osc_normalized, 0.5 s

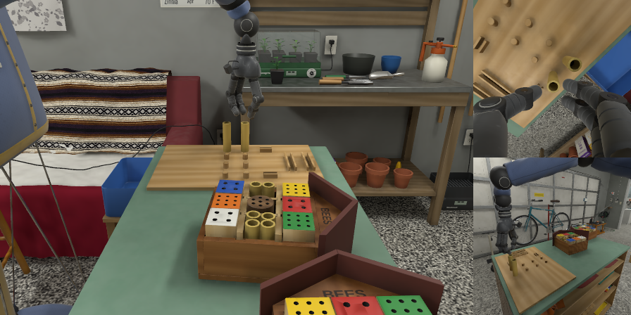R 762 247 984, -1 -1 -100, -62 79 0, 32, tips 0 -28 176, 15 26 178, -15 27 178. Base. Camera 719 -958 1319, 1 92 -38, 100 -1 0

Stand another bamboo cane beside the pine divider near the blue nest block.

[0.000, 0.002, -0.015, 0.000, 0.000, 0.000, 0.57, 0.000, 0.000, 0.000, 0.000, 0.000, 0.000, 0.000, 0.000, 0.000, 0.000, 0.000, 0.000]
